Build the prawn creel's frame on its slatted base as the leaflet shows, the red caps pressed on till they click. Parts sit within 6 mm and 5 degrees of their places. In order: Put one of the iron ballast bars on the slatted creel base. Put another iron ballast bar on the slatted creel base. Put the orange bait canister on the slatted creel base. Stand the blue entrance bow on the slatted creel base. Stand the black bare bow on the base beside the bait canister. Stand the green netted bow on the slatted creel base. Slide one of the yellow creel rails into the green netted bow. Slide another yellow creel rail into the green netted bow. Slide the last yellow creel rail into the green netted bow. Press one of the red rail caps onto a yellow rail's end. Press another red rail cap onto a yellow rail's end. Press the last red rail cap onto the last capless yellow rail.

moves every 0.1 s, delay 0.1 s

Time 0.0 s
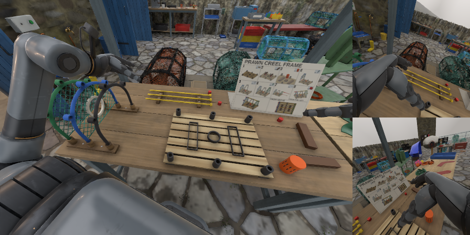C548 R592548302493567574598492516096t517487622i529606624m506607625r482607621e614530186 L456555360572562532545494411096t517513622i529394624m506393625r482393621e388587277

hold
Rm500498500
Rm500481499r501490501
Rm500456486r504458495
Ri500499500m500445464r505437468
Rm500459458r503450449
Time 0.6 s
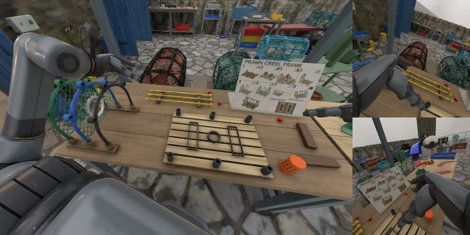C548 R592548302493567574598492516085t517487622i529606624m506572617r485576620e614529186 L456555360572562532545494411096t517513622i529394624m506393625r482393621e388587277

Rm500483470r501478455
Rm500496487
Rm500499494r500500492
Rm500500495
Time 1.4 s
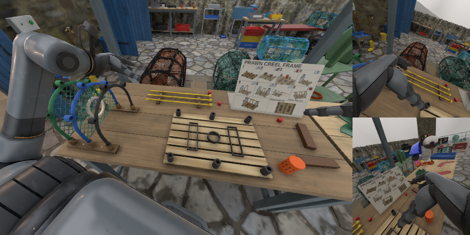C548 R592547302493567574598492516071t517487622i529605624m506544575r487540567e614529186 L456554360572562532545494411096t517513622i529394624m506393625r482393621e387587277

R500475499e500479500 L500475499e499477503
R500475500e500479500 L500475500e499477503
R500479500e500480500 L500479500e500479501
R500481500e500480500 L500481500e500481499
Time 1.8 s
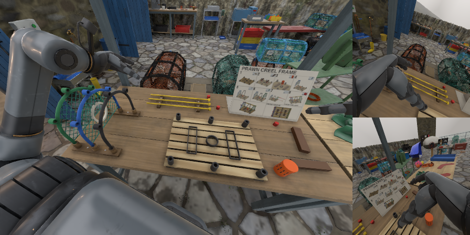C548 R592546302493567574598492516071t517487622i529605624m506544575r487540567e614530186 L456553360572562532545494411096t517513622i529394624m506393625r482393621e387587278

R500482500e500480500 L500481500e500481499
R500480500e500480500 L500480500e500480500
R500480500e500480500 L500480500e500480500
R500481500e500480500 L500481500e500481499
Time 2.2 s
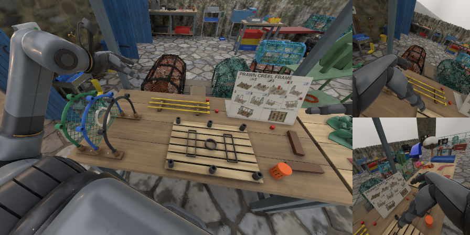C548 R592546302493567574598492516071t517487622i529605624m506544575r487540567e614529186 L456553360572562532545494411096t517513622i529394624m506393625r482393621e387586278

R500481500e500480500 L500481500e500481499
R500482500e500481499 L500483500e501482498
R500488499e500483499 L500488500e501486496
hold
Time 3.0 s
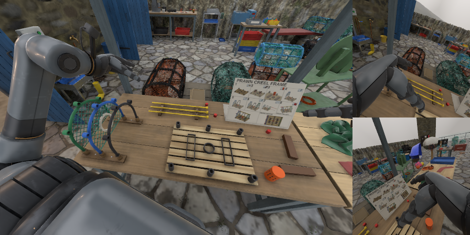C548 R592548301493567574598492516071t517487622i529605624m506544575r487540567e614530186 L456555360572562532545494411096t517513622i529394624m506393625r482393621e388587277

B502500501
B511500506
B525500515
B540501524
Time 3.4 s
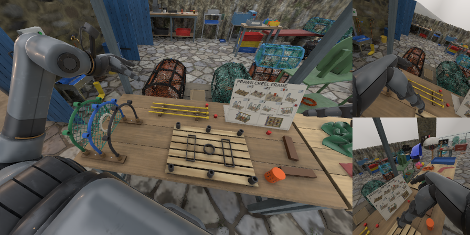C548 R592547302494566575598492516071t517487622i529605624m506544575r487540567e614530186 L456554361572561532545495411096t517513622i529394624m506393625r482393621e388587278

L502503507 B549501530
B551502530
B544501526
B533501518
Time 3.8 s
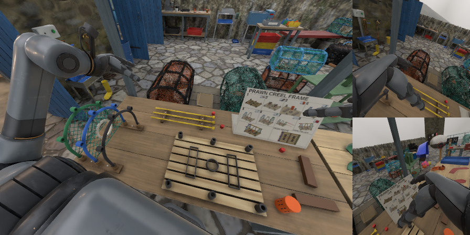C548 R592548301493567574598493516071t517487622i529605624m506544575r487540567e611529180 L455555360572562532545494411096t517513622i529394623m506393625r482393621e386587274

B516500508
hold
L499497494
hold
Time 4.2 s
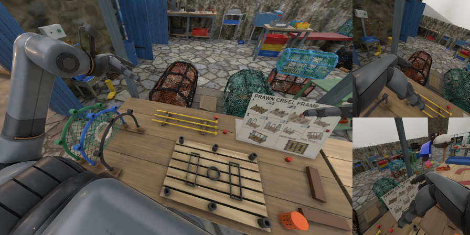C548 R592548302493567574598492516071t517487622i529605624m506544575r487540567e614529186 L456554360572562532545494411096t517513622i529394623m506393625r482393621e388587278

hold
hold
hold
hold
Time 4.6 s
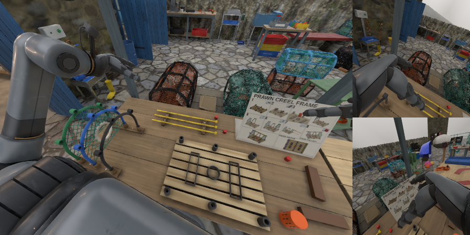C548 R592548301493567574598492516071t517487622i529605624m506544575r487540567e614529185 L456555360572562532545494411096t517513622i529394623m506393625r482393621e387587276

hold
hold
hold
R500501501
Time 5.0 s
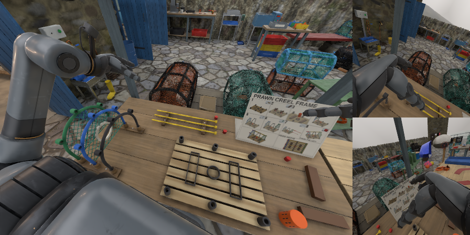C548 R592548302493567574598492516071t517487622i529605624m506544575r487540567e614529186 L456555360572562532545494411096t517513622i529394623m506393625r482393621e388587277

R498502501500499502500
R495504500499498505500
R493507500498497507500
R490509501498496510500
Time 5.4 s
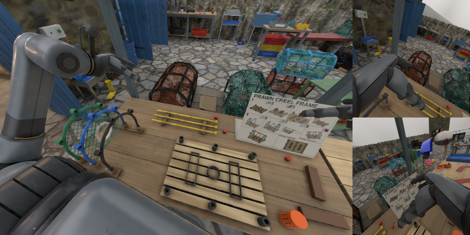C548 R590550302487567573598499518071t517487622i529605624m506544575r487540567e614530186 L456555360572562532545494411096t517513622i529394623m506393625r482393621e388587277

R487510502498495513500
R483510501498494517500
R480509501499494520500
R478506502500494522500
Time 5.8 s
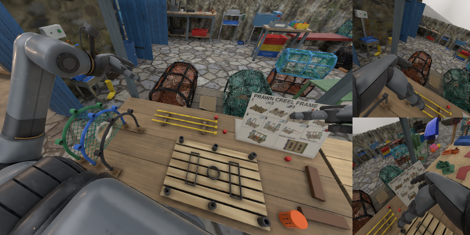C548 R581554302465563569594523526071t517487622i529605624m506544575r487540567e614532184 L456555360572562532545494411096t517513622i529394623m506393625r482393621e388587277

R477502503501493525500
R477496504502494529500e503514496
R479490505504495532500
R483482507506496534500
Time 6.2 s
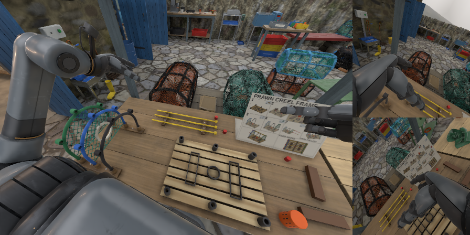C548 R570552304437540567573558535071t517487622i529605624m506544575r487540567e615537183 L456555360572562532545494411096t517513622i529394623m506393625r482393621e388587277

R489476509507499536500
R499469511508502539500
R511465513509505541500
R527463515510509542500
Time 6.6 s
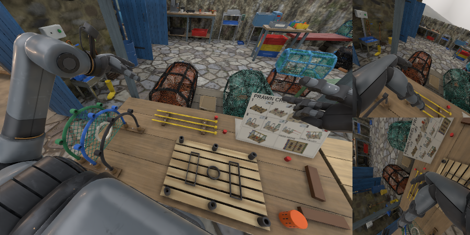C548 R568540308428499569538583541071t517487622i529605624m506544575r487540567e615541182 L456555360572562532545494411096t517513622i529394623m506393625r482393621e388587277

R543466517510513544500e500517497
R559474517509517544500e500518496
R575486516507521544500e500519496
R587502513505524544500e498520497
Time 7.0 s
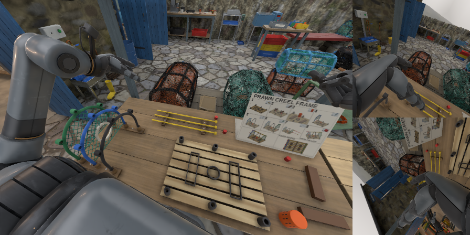C548 R591525316462450578491586550071t517487622i529605624m506544575r487540567e616548180 L456555360572562532545494411096t517513622i529394623m506393625r482393621e388587277

R595523509501527544500e500520498
R599545503497530544500e499520498
R596565495493531543500e498519498
R586585487489530542500e498518499
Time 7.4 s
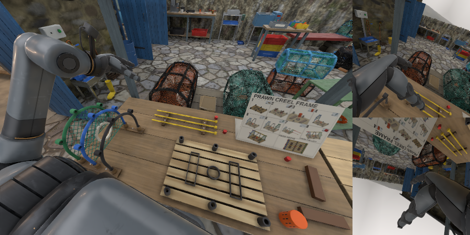C548 R635538319532448579461569561071t517487622i529605624m506544575r487540567e615556180 L456555360572562532545494411096t517513622i529394623m506393625r482393621e388587277

R575601478485530541500e498520501
R562607468483530539500e497520500
R548607460481528537500e496521500
R537598454481525535500e496520501
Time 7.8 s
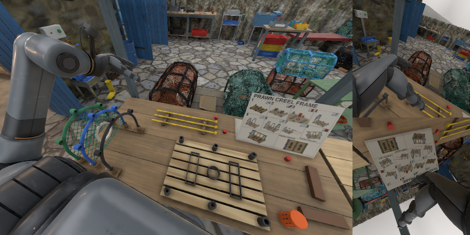C548 R667583307580499559451557566071t517487622i529605624m506544575r487540567e614565179 L456555360572562532545494411096t517513622i529394623m506393625r482393621e388587277

R527584452482521532500e496520502
R519570454484517529500e496520504
R511554461488512526500e495519504
R505541469493507525500e495518504
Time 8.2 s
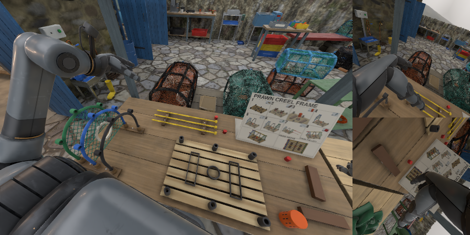C548 R679620286582550529446550568071t517487622i529605624m506544575r487540567e612574180 L456555360572562532545494411096t517513622i529394623m506393625r482393621e388587277

R500532475497503524500e495518505
R495525481501500522500e495517505
R491520487504497521500e495515505
R488516491506496519500e496513505
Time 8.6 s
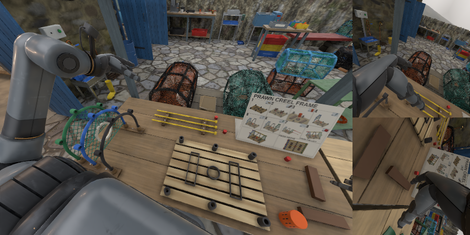C548 R677635276560575526433530568071t517487622i529605624m506544575r487540567e609582181 L456555360572562532545494411096t517513622i529394623m506393625r482393621e388587277

R486511495508496517500e496512505
R486507498509495515500
R487504500509495513500
R488502501509496511500
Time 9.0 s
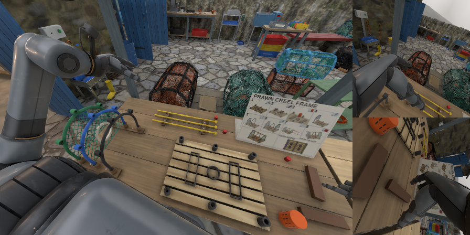C548 R670640275538584540424504565071t517487622i529605624m506544575r487540567e607588183 L456555360572562532545494411096t517513622i529394623m506393625r482393621e388587277

R490500502509496509500
R492499502508497507500
R493499501506498505500e500502501
R496498501504498503500
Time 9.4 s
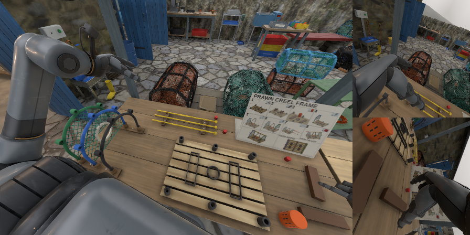C548 R665640276525582552421486560071t517487622i529605624m506544575r487540567e606592185 L456555360572562532545494411096t517513622i529394623m506393625r482393621e388587277

R498499500502499502500
hold
hold
Ri500499501
R501504503t500506502i499489502
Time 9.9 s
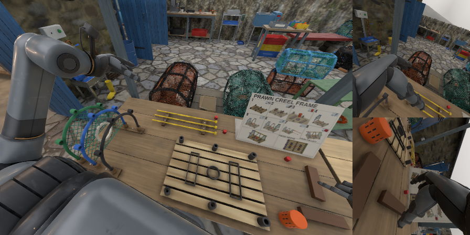C548 R664639276522581555421482558071t517487622i529605624m506544575r487540567e606592185 L456555360572562532545494411096t517513622i529394623m506393625r482393621e388587277

R502508506t500511502i498484502
R504516511t500512501i499487500
R506523515t500512500i499493499
R507525517t500508500
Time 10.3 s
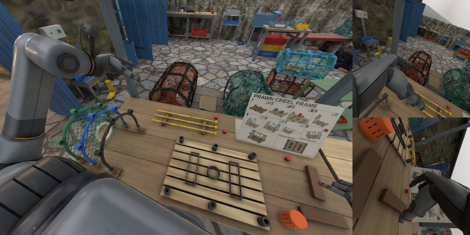C548 R665643279522581555421482558053t517497624i527590625m506544575r487540567e606594189 L456555360572562532545494411096t517513622i529394623m506393625r482393621e388587277

R507524516
R505518512500500499500
R503511507
R501504503
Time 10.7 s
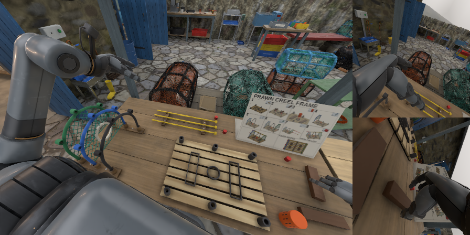C548 R668654286522581555421482558044t517505624i527587625m506544575r487540567e608597201 L456555360572562532545494411096t517513622i529394623m506393625r482393621e387587277

hold
hold
hold
hold
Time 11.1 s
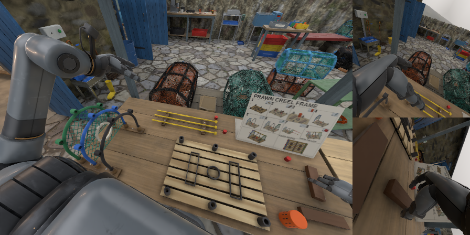C548 R668654286522581555421483558044t517505624i527587625m506544575r487540567e608597201 L456555360572562532545494411096t517513622i529394623m506393625r482393621e388587277

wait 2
R501504504t500503499i500494500
R503509508
R503511511t500503500i500494501
R503510510500500499500t499504500i499494500
